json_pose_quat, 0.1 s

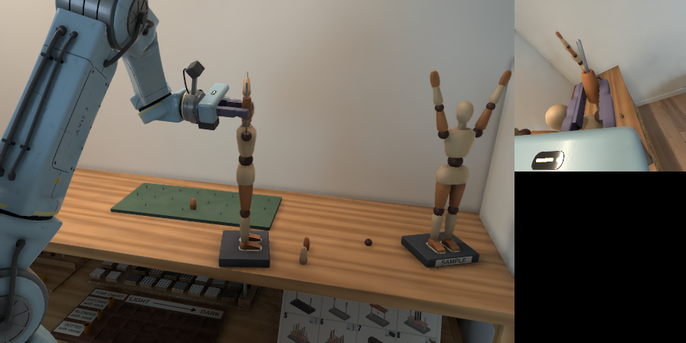R 510 -208 361, -3 -100 -3, -96 3 -28, 20. Camera -297 -430 541, 91 22 -34, 24 -97 2
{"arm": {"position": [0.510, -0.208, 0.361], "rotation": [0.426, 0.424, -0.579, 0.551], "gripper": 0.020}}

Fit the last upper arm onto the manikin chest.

{"arm": {"position": [0.519, -0.206, 0.337], "rotation": [0.426, 0.424, -0.580, 0.550], "gripper": 0.015}}
